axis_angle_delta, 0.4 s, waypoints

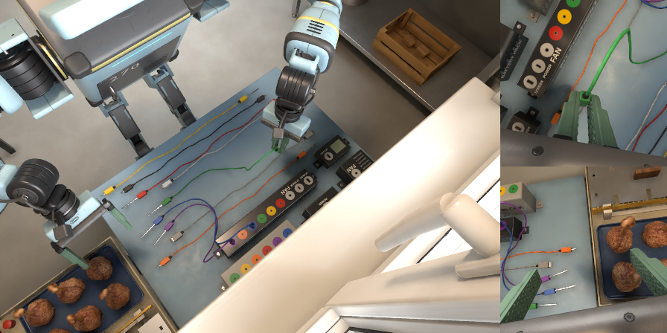R 476 -335 194, 57 6 -82, 10 -99 0, 110. L 531 146 156, 14 -23 -96, -96 -29 -8, 12. Base. Camera 780 -191 991, -28 27 -92, 64 77 3

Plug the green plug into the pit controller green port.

right position: 0.0 0.0 0.0
left position: 7.9 -11.5 2.2; rotation: -0.95 -0.21 0.21 28.2; gripper: 0.0
base: 0.0 0.0 0.0
